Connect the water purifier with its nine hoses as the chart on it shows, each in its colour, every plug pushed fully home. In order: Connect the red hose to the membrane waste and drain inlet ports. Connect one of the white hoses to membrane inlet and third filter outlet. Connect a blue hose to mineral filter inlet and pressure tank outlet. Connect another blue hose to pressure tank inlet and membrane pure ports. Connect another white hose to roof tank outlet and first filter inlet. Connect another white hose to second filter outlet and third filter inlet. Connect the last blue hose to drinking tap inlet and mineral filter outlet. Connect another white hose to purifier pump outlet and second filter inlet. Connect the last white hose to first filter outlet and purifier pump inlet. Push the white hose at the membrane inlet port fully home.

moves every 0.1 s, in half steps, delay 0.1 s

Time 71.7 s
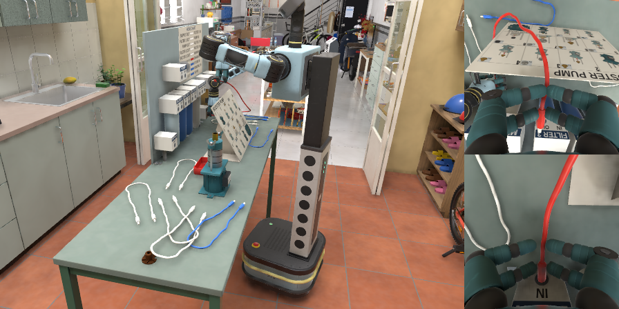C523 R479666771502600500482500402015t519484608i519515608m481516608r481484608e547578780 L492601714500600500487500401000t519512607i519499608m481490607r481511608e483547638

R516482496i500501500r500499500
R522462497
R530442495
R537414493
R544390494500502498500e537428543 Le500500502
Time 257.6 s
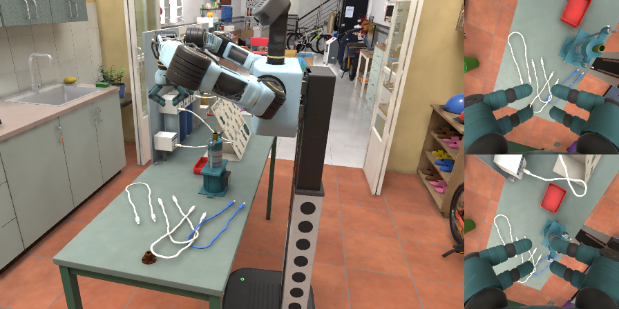C523 R468587590499600505598500522023t519481609i519519609m481519609r481481609e490547659 L449587545500600505598500517023t519520609i519481609m481481609r481519609e475540471

B518556483
B517553484
B515549486
B514544488
B512538489
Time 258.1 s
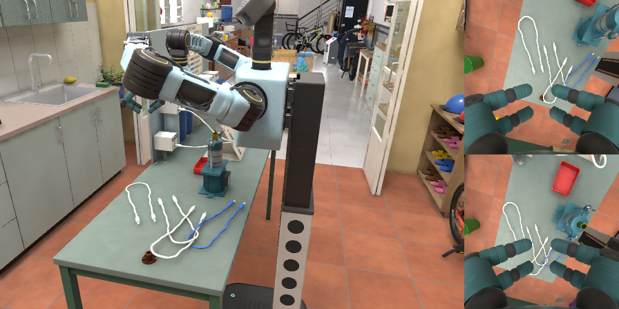C523 R456587566499600505599500516023t519481609i519519609m481519609r481481609e482547634 L434587523500600506599499511023t519520609i519481609m481481609r481519609e456540448

R502498504500500500500 B510532490
B508526492
B507520494
B505514496
B502507498
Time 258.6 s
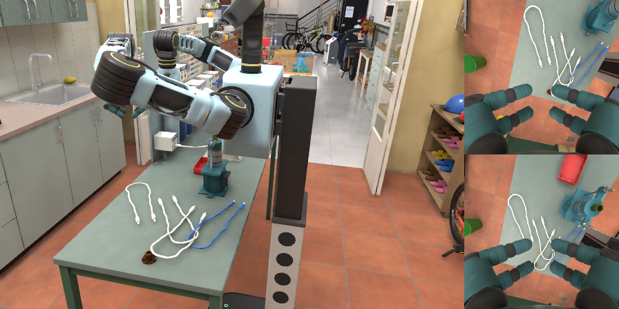C523 R448587554499600505599500512023t519481609i519519609m481519609r481481609e477547621 L425587512500600506600499508023t519520609i519481609m481481609r481519609e445540436

hold
R506500504
hold
L502500500
hold
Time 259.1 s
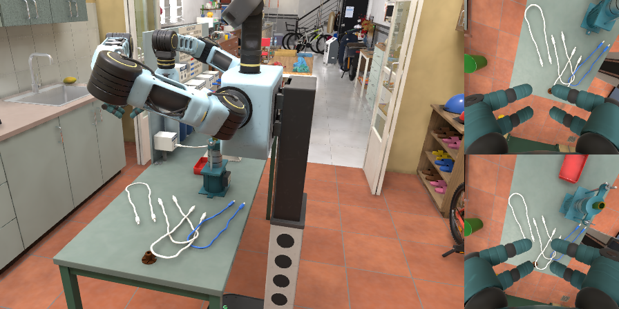C523 R448587553499600505599500512023t519481609i519519609m481519609r481481609e477547619 L425587511500600505600500508023t519520609i519481609m481481609r481519609e443540434

hold
hold
hold
R504500502 L504500502
R502510502500492500500 L502512500500498500500
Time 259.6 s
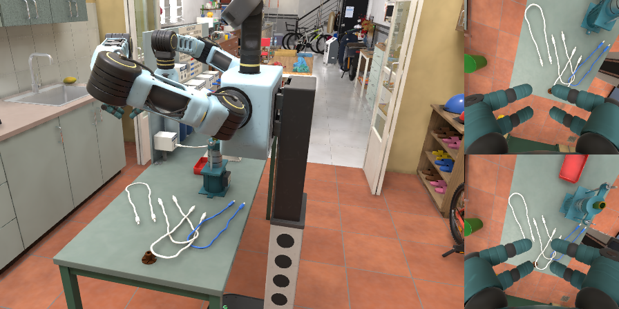C523 R448587553499600505599500512023t519481609i519519609m481519609r481481609e477547619 L424587511500600505600499508023t519520609i519481609m481481609r481519609e443540434

R502520500500484500500 L502530500500496500500
R502530500500476500500 L502556500500494500500
R502536502500472500500 L504580500500492500500
R504536502500472500500 L504610500500488500500
R504532502500474500500 L504632500500486502500e484542500
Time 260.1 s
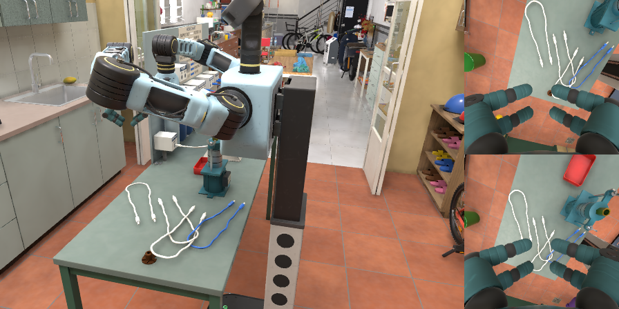C523 R448591553499600505597500524023t519481609i519519609m481519609r481481609e476550620 L424595511500600505599499511023t519520609i519481609m481481609r481519609e442543434

R502520502 L502648500500484502500e482546506
R502510500500492500500 L504654500500482502500e480550512
L504656500500482500500e478558516
L504656498500482502500e478564522
L504650498502484502500e482562520
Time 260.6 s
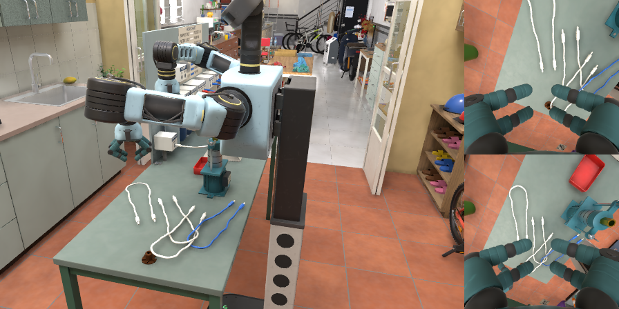C523 R448596553498600505594500535023t519481609i519519609m481519609r481481609e476553621 L424626511500600504597500522023t519520609i519481609m481481609r481519609e438553436

L504636498502486502500e484558526
L504614500502488502500
L502588500502490502500
L502560500502492502500
L502536498
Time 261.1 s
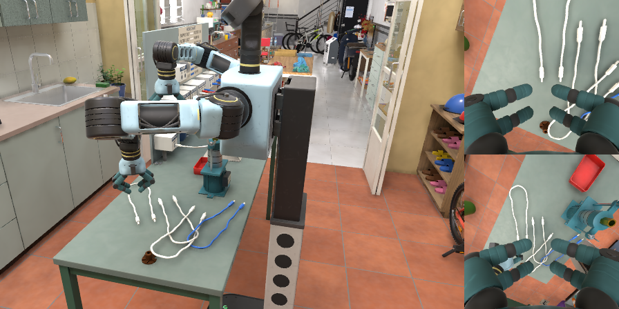C523 R448596553498600505594500535023t519481609i519519609m481519609r481481609e476553621 L424654511499600504595499532023t519520609i519481609m481481609r481519609e435565441

L502516500
hold
hold
hold
L500514506498500500500
L496530512
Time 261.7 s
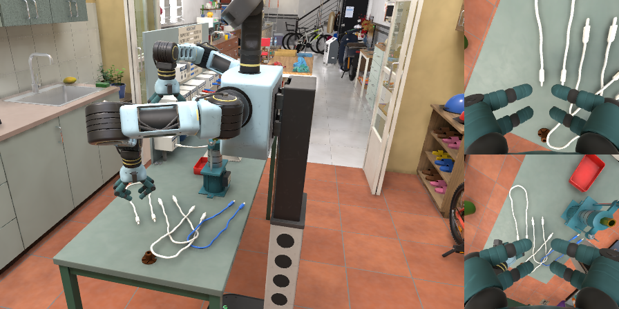C523 R448596553498600505594500535023t519481609i519519609m481519609r481481609e476553621 L425658511498600505594500534023t519520609i519481609m481481609r481519609e434568441

L492556524496500500500
L490578534496498500500
L490590536494498500500e491552572
L492592530e497554566
L496582520498500500500
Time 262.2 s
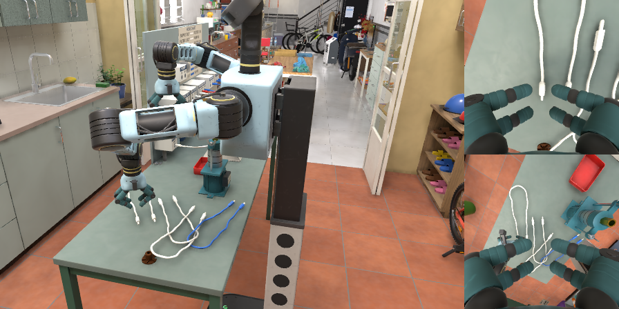C523 R448596553498600505594500535023t519481609i519519609m481519609r481481609e476553621 L423671516500600502594500535023t519520609i519481609m481481609r481519609e432575451

L500570510
L502552502
L502534498t500495500i500505500m500505500r500495500
L502518498
R502500500 L502514498i500505500
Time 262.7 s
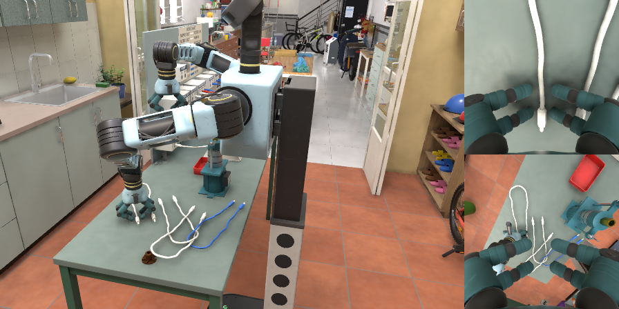C523 R448596553498600505594500535023t519481609i519519609m481519609r481481609e476552621 L422684519500600501594500535021t519519609i519482609m481482609r481518609e433583458

Lt500496501i500504501m500504501r500496501
Lt500496501i500504501m500504501r500496501
Lt500496501i500504501m500499501r500501501
Lt500496501i500504501
Lt500496501i500504501
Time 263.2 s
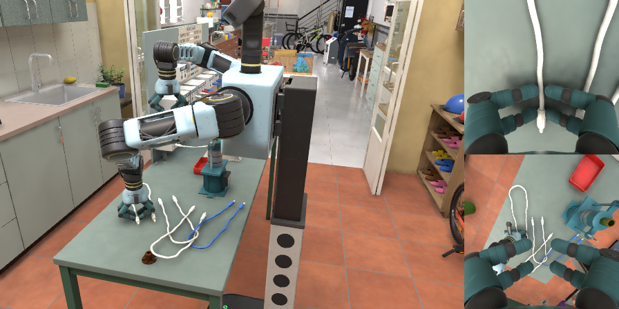C523 R448596554498600505594500535023t519481609i519519609m481519609r481481609e476553621 L422685519500600501594500535005t519511608i519489608m481487608r481512608e433584458

Lt500496502r500502502
Lt500499500i500503499m500502500r500498500
Lt500494495i500511492m500512493r500489493
Lt500489490i500518484m500518485r500482485
Lt500488489i500519482m500519484r500481484
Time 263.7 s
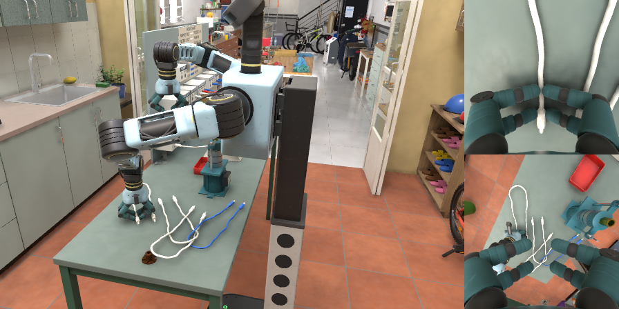C523 R448596554498600505594500535023t519481609i519519609m481519609r481481609e476553621 L422685519499600501594500535000t518508607i519491607m481488607r481512607e433584458

Lt500488490i500518484m500518485r500482485
Lt500489491
Lr500483486
hold
L500500496
R500500498 L498490496
R496502494 L488478496
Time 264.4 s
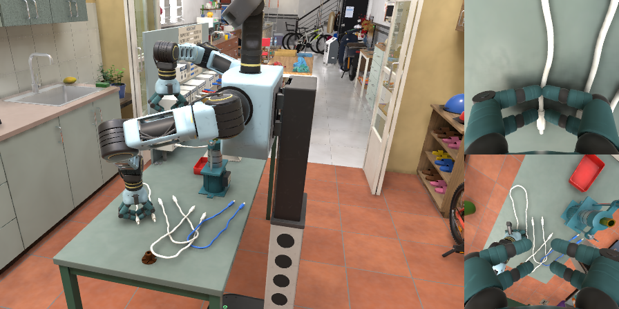C523 R448596554498600505594500535023t519481609i519519609m481519609r481481609e476553621 L422685519500600501594500535000t519507606i519493606m481489606r481511606e433584458

R492508484 L474468494
R482518468 L454464491
R469530450500498500500 L434464489e496482500
R453544427 L412470485
R439558409e445516415 L398478483
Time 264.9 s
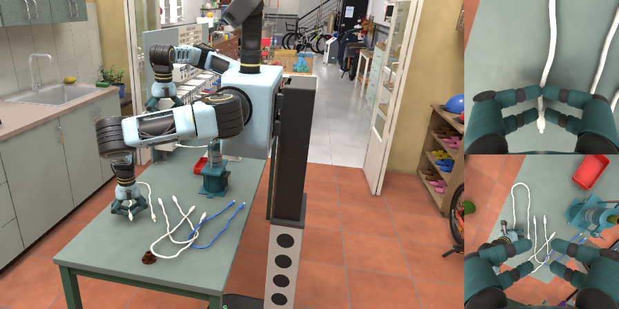C523 R445599549499600505594499535023t519481609i519519609m481519609r481481609e473553617 L415679518500600501594500535000t519508607i519493607m481489607r481511606e433581457

R441576403 L402486483
R451592405 L416490485500500502500
R469608418498498504500 L438492489
R487622432 L458494494
R505636448e483562454 L478496498
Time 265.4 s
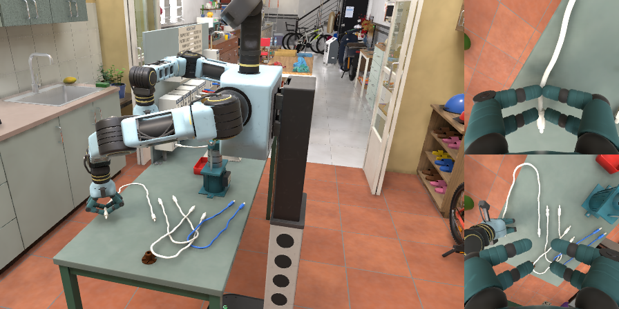C523 R433615530500600506593498536023t519481609i519519609m481519609r481481609e462560598 L395676515500600501594499535000t519507607i519493607m481489607r481511606e433582459

R516646458e490566464
R522644464e494568466
R524636468e498568468
R522614474e500558470
R518590480e502546476
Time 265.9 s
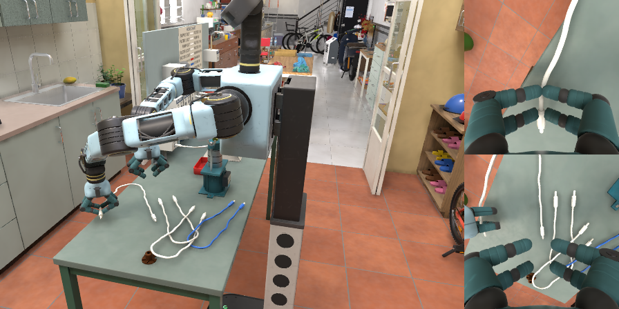C523 R435645521499600505593499536023t519481609i519519609m481519609r481481609e459574589 L392676514500600501594500535000t519507607i519493607m481489607r481511606e433583461

R514560486
R510536492 L502498500
R506518496
hold
R502502502
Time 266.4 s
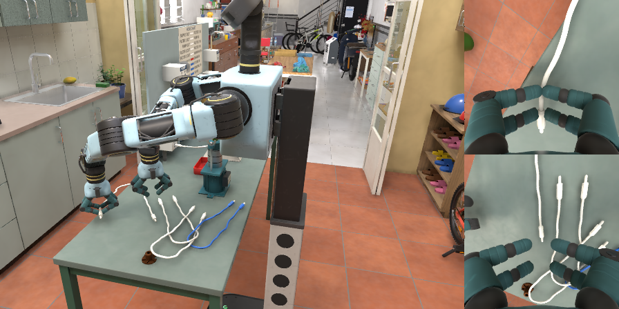C523 R437658517498600505593500536023t519481609i519519609m481519609r481481609e459580585 L392676514499600501594500535000t519507607i519493607m481489607r481511606e433583461

hold
hold
hold
R500514506498498500500 Lr500482485
R496530512498496500500
R492558522496492498500 Lt500488490
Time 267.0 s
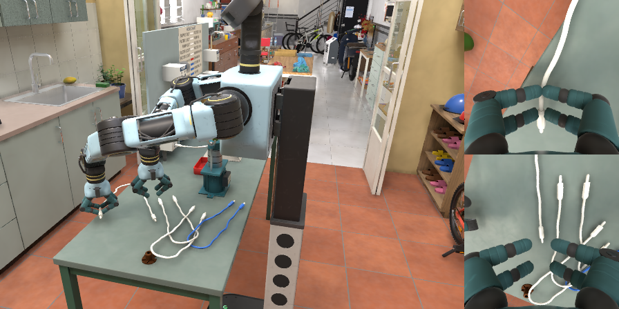C523 R437660518498600504593500537023t519481609i519519609m481519609r481481609e460581585 L392676514499600501594500535000t519508607i519493607m481489607r481511607e433583461

R488578528494490498500
R488592528494490498500
R490592524496492500500
R494584516
R500572510498496502500
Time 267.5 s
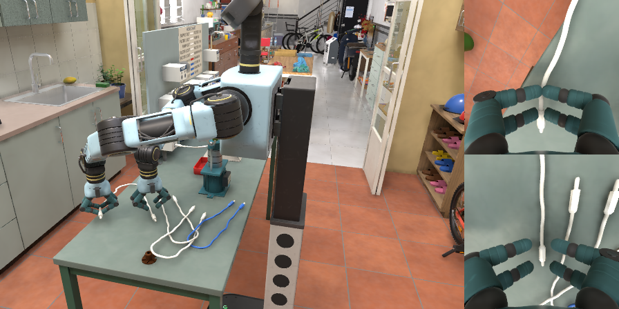C523 R434677523500600501590499543023t519481609i519519609m481519609r481481609e462589586 L392676514499600501594500535000t519507607i519493607m481489607r481510607e433583461

R502552504
R502532502
R502516500
Rt500505500i500495500m500496500r500504500
Ri500496501m500496501r500504501
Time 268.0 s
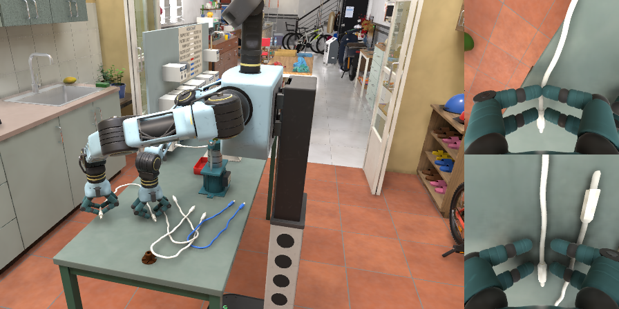C523 R434684523499600500590501544022t519481608i519519608m481518608r481482608e464594584 L392676514499600501594500535000t519507607i519493607m481489607r481510607e433583461

Ri500496501m500496501r500504501
R502512502t500504501i500496501m500497501r500504501
Rm500497502r500503502
Rt500503502i500497502m500502502r500499502
Rt500503502i500497502
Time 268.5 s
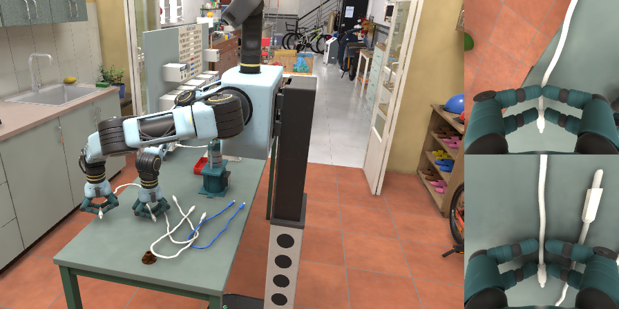C523 R434685523499600500590501544006t519489608i519511608m481513607r481487607e464595584 L392676514499600501594500535000t519507607i519493607m481489607r481510607e433583461

Rt500504502i500496502
Rt499503502
hold
Rt499504497i500493495m500493496r500508496
Rt501508493i500485488m500485489r500516489
Rt501512489i500480481m500480483r500520482
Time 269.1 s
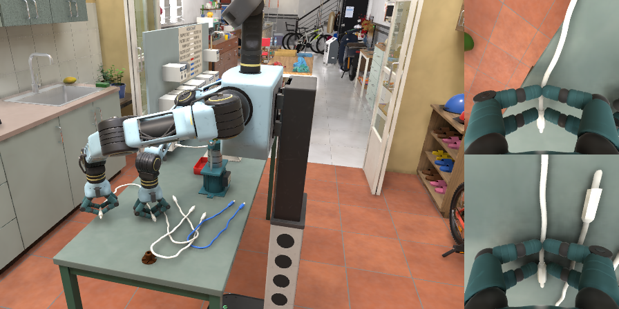C523 R434685523499600501590501544000t518493608i519509608m481513607r481487608e464594584 L392676514499600501594500535000t519507607i519493607m481489607r481510607e433583461

Ri500481483r500518484
Rt500511491m500482485r500518485
hold
Re498498494
R502496502 L502498500
R502480502i500482484 L502494500
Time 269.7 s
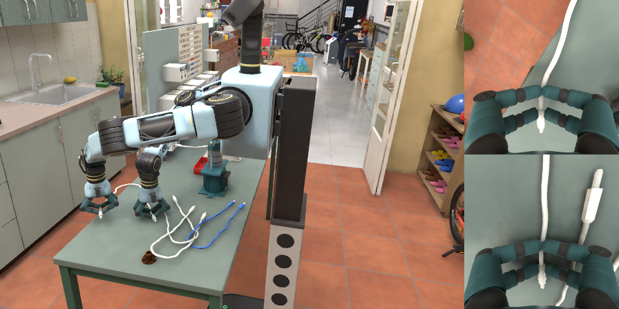C523 R434685523499600500590501544000t518494606i519508607m481511606r481490606e464594584 L392676514499600501594500535000t519507607i519493607m481489607r481510607e433583461

R502454502 L502480500
R504426500 L502464502
R504406500 L504440502
R504396500t500512490 L504424500e494456482
R502396500 L502416500e494452484
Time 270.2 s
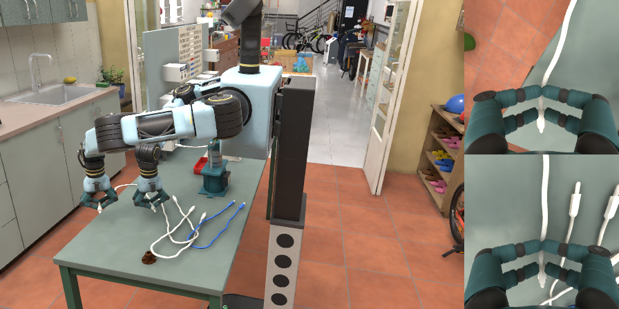C523 R434673523499600500590501544000t518493607i519507607m481511607r481490607e462588588 L392669514499600501594501535000t519507607i519493607m481489607r481510607e432580459

R502404502 L502420500
R502422502i500482483 L502436502
R502444502 L504454500
R504468500 L504474500
L502486500
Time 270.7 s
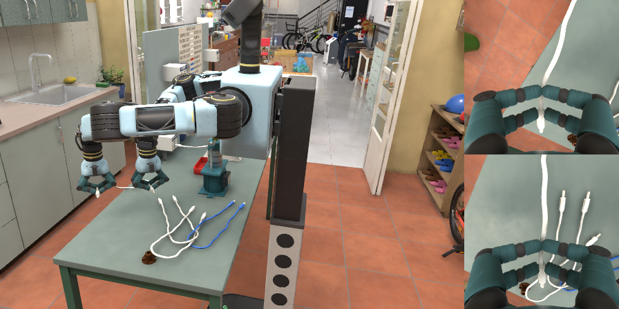C523 R434656524499600500590501544000t518494607i519507607m481511607r481490607e461579592 L392655514499600501594501535000t519507607i519493607m481489607r481510607e432571454

R502494500
hold
hold
hold
R504486500500504500500 L500486502500504500500
R504468500500508500500 L496470502500508500500
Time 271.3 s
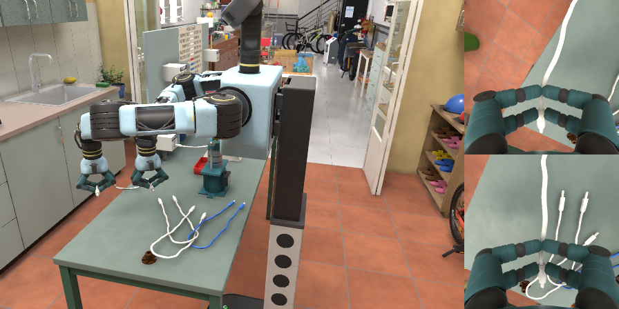C523 R434654523499600501590500544000t518494607i519507607m481511607r481490607e460578592 L392654514499600501594500535000t519507607i519493607m481489607r481510607e432571454

R506438500500516500500e498468508 L488442504500514500500
R508412500500524500500e498456510 L482416506500520500500
R510382500500532500500e498444510 L474386508500528500500
R510360500500538500500e500434510 L470364510500534500500e500474508
R510346500500542500500e502430508 L468352510500538500500r500482484e504444520
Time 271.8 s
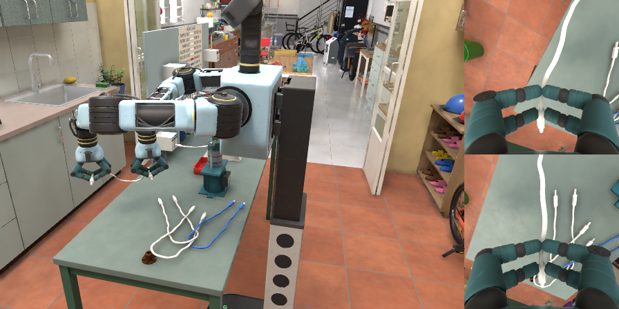C523 R435641523499600500595501532000t518494607i519507607m481511607r481489607e460571594 L389641515499600501597500524000t519507607i519493607m481489607r481510607e432565454

R510344504500546498500e506428506 L468348508498542500500
R508354512500554498500 L476354508498548500500
R504366520500562498500 L486364506498556500500
R498382532500570498500 L502380504498564500500
R492396542500580498500 L512394500496574500500
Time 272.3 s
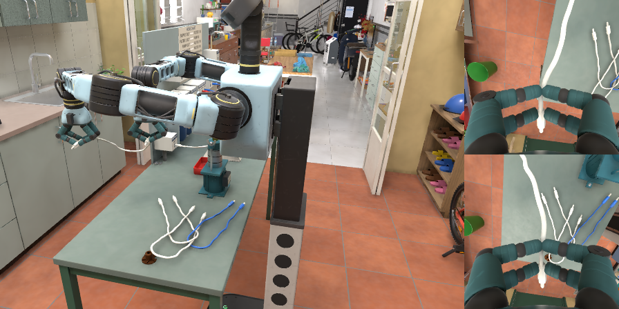C523 R436609525499600500600501496000t518494607i519507607m481511606r481489607e462557597 L382610517500600501600500491000t519507607i519493607m481489607r481510607e433554458

R489408550500586498500e522452526 L522406498496582500500e510462506
R487414554500590498500e524454528 L528412496496586502500e510462500
R487418556500592500500e526456526 L534414496496588502500e512464496
R487418556500592500500e526460524 L536416494496590502500e512468496
R485418556500592500500e526460520 L536416494496590502500e512470498
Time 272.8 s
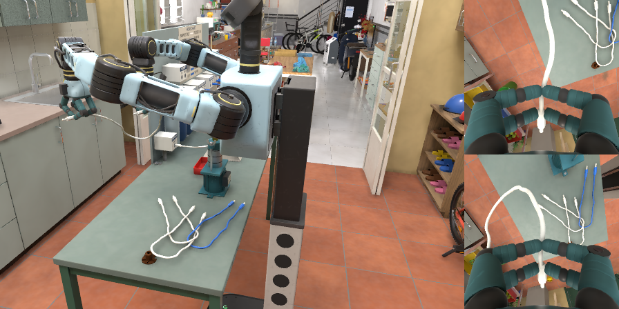C523 R433589535500600500579500438000t519494607i519507608m481511606r481489607e466547603 L386589516498600499577501437000t519507607i519493607m481489607r481510607e435545458

R485418556500592500500r500519483e526460518 L534416494496590502500e512472498
R485420556500590500500e526460514 L534418496498590502500e512472500
R487422556500588500500e526460510 L532420496498588502500
R489430550502580500500e530454504 L530428496498578502500
R492438542502568500500e528454500 L526438496498566502500
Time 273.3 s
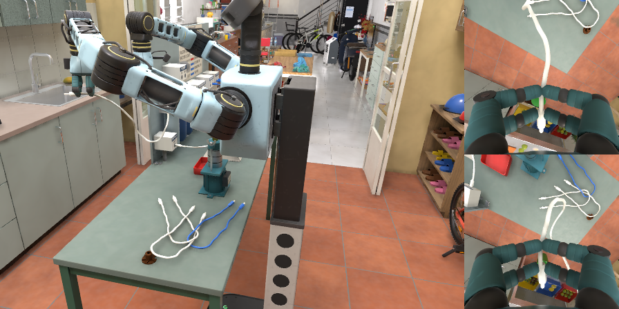C523 R430572547500600499522499402000t519494607i519507608m481511606r481490607e473538607 L393572515496600500521500402000t519507607i519493607m481489607r481510607e438539456

R494454530502552500500e522466498 L520454496500550502500
R496468520500536502500 L514468496500534500500
R498482512 L508482498500520500500
R500492506500508500500
L504498500
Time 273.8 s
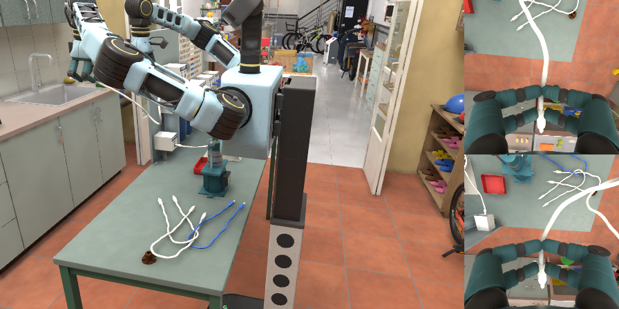C523 R428562554499600500484500401000t519494607i519507608m481511606r481490607e477531608 L396562515495600501484500401000t519507607i519493607m481489607r481510607e440535456

hold
hold
hold
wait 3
R504500498 L502498498
R504500498
